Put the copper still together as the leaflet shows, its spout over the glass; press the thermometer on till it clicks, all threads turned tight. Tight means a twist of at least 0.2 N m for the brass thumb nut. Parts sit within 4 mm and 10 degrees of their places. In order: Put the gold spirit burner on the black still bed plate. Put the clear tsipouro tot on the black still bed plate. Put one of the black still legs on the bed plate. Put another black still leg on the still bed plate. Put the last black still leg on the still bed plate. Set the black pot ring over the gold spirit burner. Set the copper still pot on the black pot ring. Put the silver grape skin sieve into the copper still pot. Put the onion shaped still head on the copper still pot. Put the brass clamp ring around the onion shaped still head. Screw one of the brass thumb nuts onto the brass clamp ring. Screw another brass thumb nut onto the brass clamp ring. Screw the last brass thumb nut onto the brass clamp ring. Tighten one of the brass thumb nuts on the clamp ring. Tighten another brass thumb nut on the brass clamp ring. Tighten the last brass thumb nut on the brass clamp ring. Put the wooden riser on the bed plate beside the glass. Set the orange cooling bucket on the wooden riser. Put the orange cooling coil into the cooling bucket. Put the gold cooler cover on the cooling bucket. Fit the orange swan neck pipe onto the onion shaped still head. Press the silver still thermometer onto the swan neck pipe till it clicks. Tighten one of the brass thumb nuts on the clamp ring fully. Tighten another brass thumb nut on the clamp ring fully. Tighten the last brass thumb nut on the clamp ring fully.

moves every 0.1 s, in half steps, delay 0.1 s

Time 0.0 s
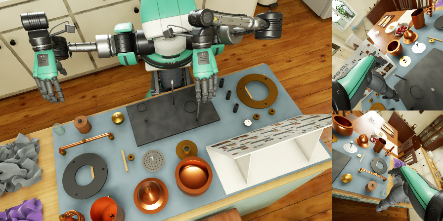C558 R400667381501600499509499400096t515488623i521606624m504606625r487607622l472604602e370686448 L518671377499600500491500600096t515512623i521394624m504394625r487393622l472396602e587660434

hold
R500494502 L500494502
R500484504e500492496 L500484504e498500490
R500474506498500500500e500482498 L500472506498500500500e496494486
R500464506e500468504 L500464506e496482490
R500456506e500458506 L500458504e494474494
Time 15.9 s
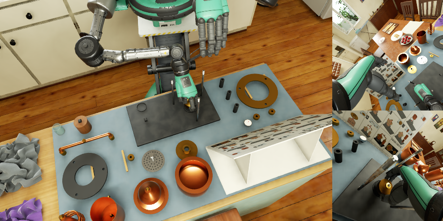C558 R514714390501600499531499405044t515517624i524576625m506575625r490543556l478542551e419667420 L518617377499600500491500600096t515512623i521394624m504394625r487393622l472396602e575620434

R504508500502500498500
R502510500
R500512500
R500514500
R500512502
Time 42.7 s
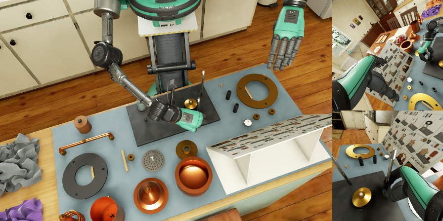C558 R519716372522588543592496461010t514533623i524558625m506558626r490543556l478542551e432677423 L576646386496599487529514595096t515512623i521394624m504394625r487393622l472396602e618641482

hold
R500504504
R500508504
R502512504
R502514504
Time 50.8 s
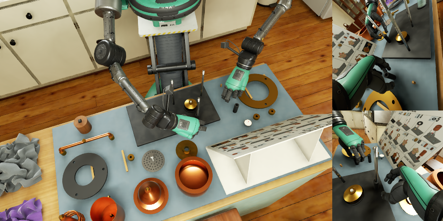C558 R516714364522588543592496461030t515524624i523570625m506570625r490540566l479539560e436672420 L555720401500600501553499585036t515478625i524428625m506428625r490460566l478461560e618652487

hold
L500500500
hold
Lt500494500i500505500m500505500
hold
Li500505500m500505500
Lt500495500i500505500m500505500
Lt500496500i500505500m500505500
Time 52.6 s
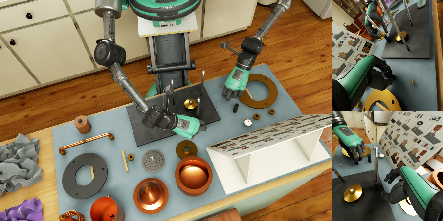C558 R516714364522588543592496461030t515524624i523570625m506570625r490540566l479539560e436672420 L555720401500600501553499585010t515466624i524440625m506441625r490460564l479461557e618652487

Lr500500497
Lr500500497l500500498
Lr500500497l500500498
hold
L500494500
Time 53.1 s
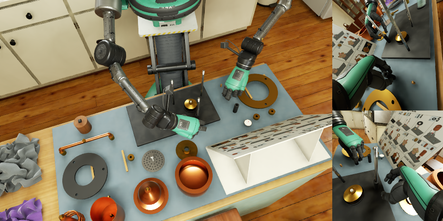C558 R516714364522588543592496461030t515524624i523570625m506570625r490540566l479539560e436672420 L555720401500600501553499585010t515466624i524441625m506441625r491460559l479461554e618652487

L500486500r499499498l500499499
L496470502
L490450502500502500500
L482430504500504500500r500499499l500499499
L474414503500506500500
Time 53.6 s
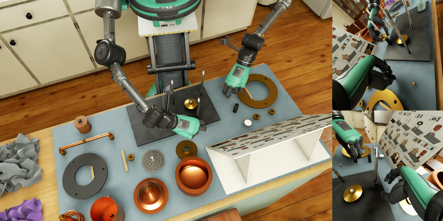C558 R516714364522588543592496461030t515524624i523570625m506570625r490540566l479539560e436672420 L554713402501600501554499584010t515466624i524441625m506441625r490460557l479459552e618650487

L466404505500508500500
L462398505500510500500i498507498r500498499
L460398505502510500500
L460398505502510500500
L456406505500510500500
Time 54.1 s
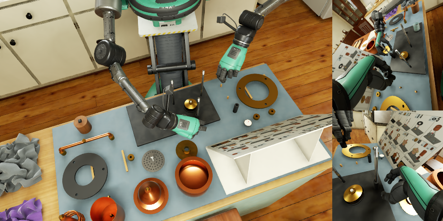C558 R516714364522588543592496461030t515524624i523570625m506570625r490540566l479539560e436672420 L545688403501600500560499580010t515466624i524441626m506441625r490457556l478459551e618648482

L448420505500510500500e483488444
L442444507502508500500
L438474507502506500500
L448498505500504500500
L468508503500504500500
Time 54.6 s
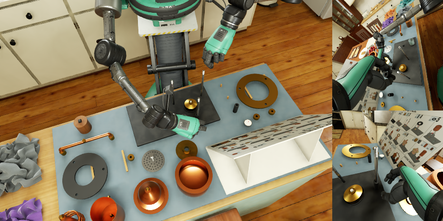C558 R516714364522588543592496461030t515524624i523570625m506570625r490540566l479539560e437672421 L531670404501600501566499575010t515466624i524441626m506441625r490457556l478459551e613646467

L484508502
hold
hold
hold
L500500500
hold
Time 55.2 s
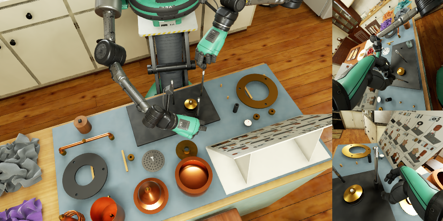C558 R516714364522588543592496461030t515524624i523570625m506570625r490540566l479539560e437672421 L526671405501600501567499574010t515466624i524441626m506441625r490457556l478459551e611647464

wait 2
L502504500498500504500
L502508500498500508500
L502510500498500508500
L502514500t502489497
L502518500498500502500
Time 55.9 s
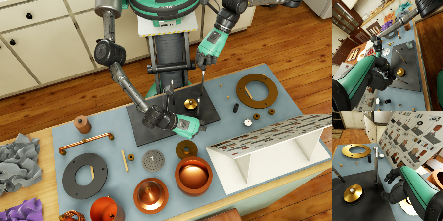C558 R516714364522588543592496461030t515524624i523570625m506570625r490540566l479539560e437672421 L526673404497600500567502574010t515466624i524441626m506441625r490457556l478459551e613648467

L500520498500500502500
L500528498506500506500
L502540498512500514500
L504548498518502520500
L506550496524502524500
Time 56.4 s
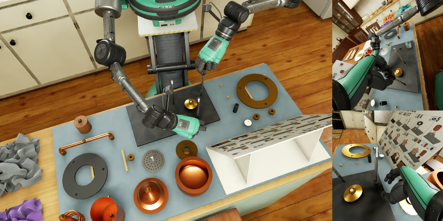C558 R516714364522588543592496461030t515524624i523570625m506570625r490540566l479539560e437672421 L526681404491599504567503574010t516466624i524441626m506441625r490457556l478459551e614651470

L504552494525500527500
L504552494523500528500
L504554496521500526500
L504554496520500522500t500487496m500504499
L502558498514502514500
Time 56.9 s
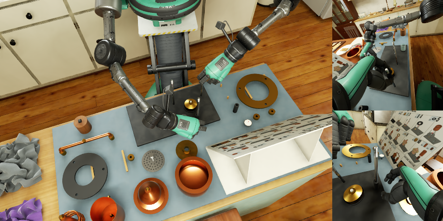C558 R516714364522588543592496461030t515524624i523570625m506570625r490540566l479539560e437672421 L527695404467591525567504574011t516467624i524441626m506441624r490457556l478459551e614656473

L500562500506500506500e496514498
L500562500
L500558498
L500550498500500500500
L500536500
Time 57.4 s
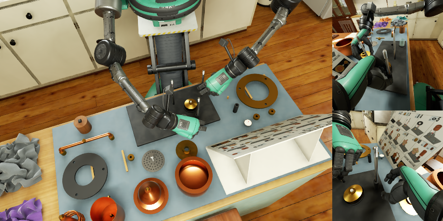C558 R516714364522588543592496461030t515524624i523570625m506570625r490540566l479539560e436672421 L527711404462587531567503574011t515467624i524441626m506441625r490457556l478459551e613662472

L500522500
L500512498
hold
L500500500
hold
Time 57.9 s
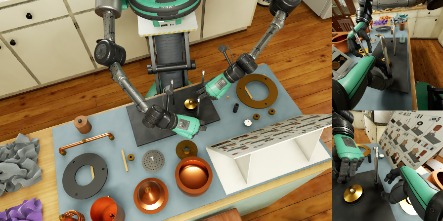C558 R516714364522588543592496461030t515524624i523570625m506570625r490540566l479539560e436672421 L527717404461587531567503574011t516467624i524441626m507441625r490457556l478459551e612664472

hold
Lt501494498i499504498m500502499
Lt500499500i500500501m500500501
Lt500501500i500499500m500499500
Lt500501500i500498500m500498500
Lt500502499i500498499m500497499
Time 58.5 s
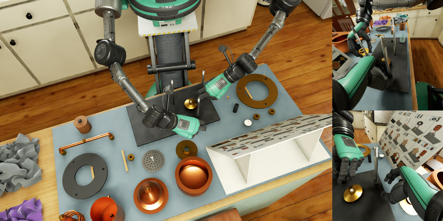C558 R516714364522588543592496461030t515524624i523570625m506570625r490540566l479539560e436672421 L527717404462587531567503574014t516468625i524439626m507440625r490457556l478459551e612664472

Lt500503500i500497500m500497500
L500500500t500508500i500492500m500492500r500501504l500501501
Lt500506500l501502505
Lr500502507l500501504
Ll500501503
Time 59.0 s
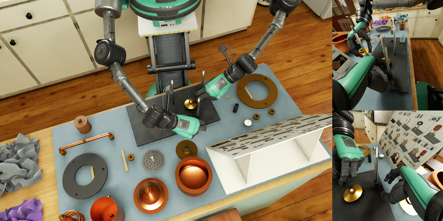C558 R516714364522588543592496461030t515524624i523570625m506570625r490540566l479539560e436672421 L527717403461587531567503574029t516475624i524431626m507432625r490458559l479460554e612664472

Lr500499503l500500502
Lr500500502
Li500501499r500500502l501500502
Lr500501502
Ll500500502
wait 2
R488494502498502502500 L506492494
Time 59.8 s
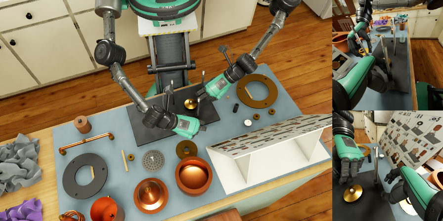C558 R516714364522588543592496461030t515524624i523570625m506570625r490540566l479539560e436672421 L527717403461587531567503574029t515476624i524431625m507431625r490459566l478460559e612664472

R474488505494506504500e450504503 L514484486
R450480509490514506500e414508510 L522468480498500498500l501501501
R430470515486520506500e392506522 L528452477496498494500t500503500i500497500m500497500
R416462520484524508500 L530440479490494486500
R409458524482524510500 L532440481486492480500m500497500
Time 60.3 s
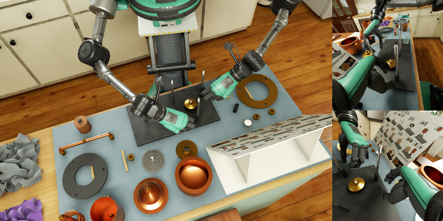C558 R503709366522592532587496450030t515524624i523570625m506570625r490540566l479539560e420674423 L533709398464589528566503575032t515477624i524430625m507430625r490460566l479461560e612661472

R407458524482524510500 L542454481484490476500
R408460522482526510500 L557470475483488474500
R410460522482526510500 L567490469483488474500
R410460522482524510500 L573504465483488474500
R408460520482524510500 L569514467483490474500
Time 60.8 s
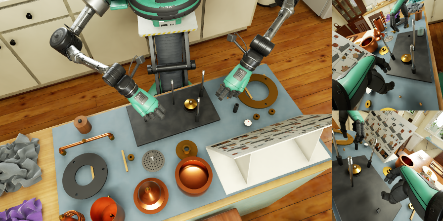C558 R477698371518598509572493431030t515524624i523570625m506570625r490540566l479539560e391669436 L548701391484598511558500581036t515478624i524428625m507428625r490460566l479461560e615655475

R410460520482526512500 L559518473484490478500
R416462520484524510500 L540518481490492484500
R426468517486520508500 L524514488494496490500
R446478511490514506500 L510506494496498494500
R468486507494510504500 L504502498
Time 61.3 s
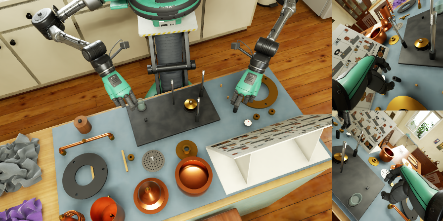C558 R454688375510599490557486419030t515524624i523570625m506570625r490540566l479539560e373659453 L560706385499600500553500585036t515478624i524428625m507428625r490460566l479461560e616654477

R486494504
L500500500
R500500498500500502500
hold
hold
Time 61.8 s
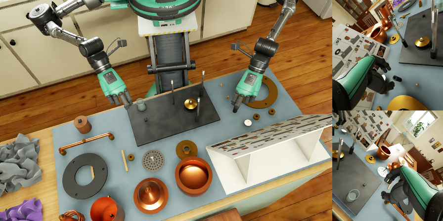C558 R451687376508599487554485417030t515524624i523570625m506570625r490540566l479539560e371656457 L561706385500600500553500585036t515478624i524428625m507428625r490460566l479461560e616654478

hold
L500508500
L500522500500502500500
L500538502
L498548502
L498548500
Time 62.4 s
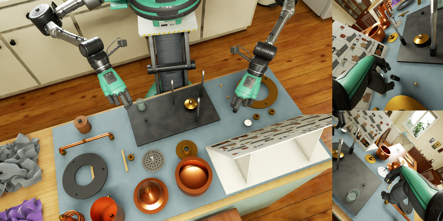C558 R451687376508599487554485417030t515524624i523570625m506570625r490540566l479539560e371656457 L560712385500600500553500585036t515478624i524428625m507428625r490460566l479461560e616655478

L500540500
L500526500
L500514500e500498496
Re496492502 L500506500
hold
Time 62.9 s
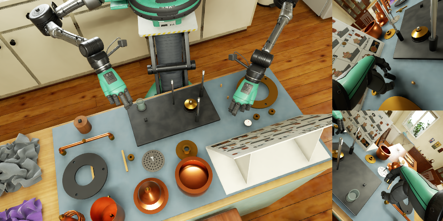C558 R451687376508599488554485417030t515524624i523570625m506570625r490540566l479539560e371656457 L560720385500600500553500585036t515478624i524428625m507428625r490460566l479461560e615657477

hold
R500500502
Lt500497500i500501500m500502500
Lt500495500i500503500m500504500
Lm500504500
Lt500496500i500503500m500504500
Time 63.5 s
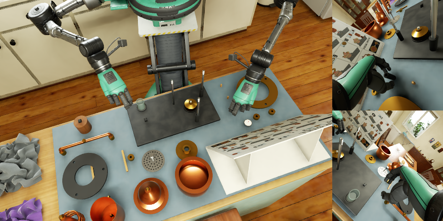C558 R451687376508599487554485417030t515524624i523570625m506570625r490540566l479539560e371655457 L560720385500600500553500585030t515475624i524430625m507430625r490460566l479461560e615657477

Lt500497500i500503500m500504500
Lt500497500i500503500m500504500
Lt499497500i500503500m500504500
Lt499497500i500503500m500504500
Lt500497500i500503500m500504500
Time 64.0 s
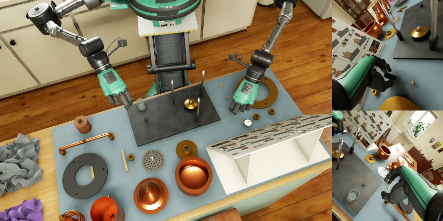C558 R451687376508599487554485417030t515524624i523570625m506570625r490540566l479539560e371655457 L560720385500600500553500585020t515470624i524434625m507436625r490460566l479461560e615657477

Lt500497500i500503500m500505500
Lt500496500i500503500m500505500
Li500504500m500505500
Lt500501500m500499500
Li500504501
Lt500499499i499500500m500501499
